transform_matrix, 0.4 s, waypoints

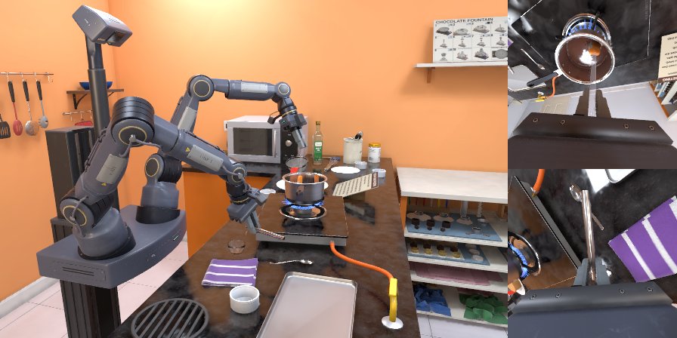R 477 34 974, 16 39 -91, -35 -84 -42, 12. L 557 405 1175, 44 -17 -88, 36 93 0, 11. Base. Camera 814 -1003 1430, -30 92 -24, 95 30 -1
right matrix: 0.922 -0.351 0.164 0.477 -0.387 -0.836 0.388 0.034 0.001 -0.421 -0.907 0.974; gripper: 0.012
left matrix: -0.822 0.364 0.438 0.557 0.323 0.931 -0.167 0.405 -0.469 0.004 -0.883 1.175; gripper: 0.011
base: 0.000 0.000 0.000

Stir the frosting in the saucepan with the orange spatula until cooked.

right matrix: 0.925 -0.344 0.159 0.477 -0.379 -0.836 0.396 0.034 -0.003 -0.427 -0.904 0.974; gripper: 0.000
left matrix: -0.825 0.365 0.431 0.554 0.326 0.931 -0.163 0.351 -0.461 0.006 -0.887 1.175; gripper: 0.000
